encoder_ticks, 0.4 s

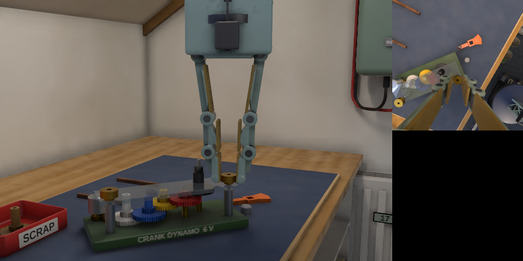R joints 12 46 100 0 35 -120, 810 -163 103, 0 0 -100, -95 -32 0, 23. Torso joints 153. Camera 570 426 259, 44 -88 -16, -89 -45 0
2183,2566,3187,2048,2442,678,23,153

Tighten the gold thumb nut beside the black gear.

2182,2566,3187,2049,2442,1105,14,153
